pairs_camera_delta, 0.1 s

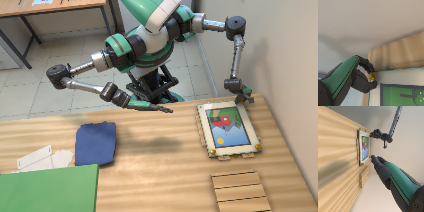R -36 81 838, 38 92 12, 90 -40 19, 30, tips 55 104 74, 27 144 97, 5 153 102, -18 145 97, -40 123 85. L 442 -29 1060, 6 56 83, -84 47 -26, 28, tips 15 -24 124, 24 -67 125, 7 -68 125, -10 -42 58, -22 -41 52. Base. Camera 922, -6 -56 -82

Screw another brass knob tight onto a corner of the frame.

R: position x=+0 y=+0 z=+0 rotation rx=+0.0 ry=+0.0 rz=-0.1 grip=+1 thumb thumb_x=+0 thumb_y=+0 thumb_z=+0 index index_x=+0 index_y=+0 index_z=+0 middle middle_x=+0 middle_y=+0 middle_z=+0 ring ring_x=+0 ring_y=-1 ring_z=+0 little little_x=+0 little_y=+1 little_z=-1 | L: position x=+1 y=-1 z=-2 rotation rx=-2.0 ry=-16.5 rz=-25.0 thumb thumb_x=+0 thumb_y=-1 thumb_z=+0 index index_x=+0 index_y=+0 index_z=+0 middle middle_x=+0 middle_y=-1 middle_z=+0 ring ring_x=+0 ring_y=+0 ring_z=+3 little little_x=+1 little_y=+1 little_z=+3 | base forward=+0 left=+0 turn_left=+0.0
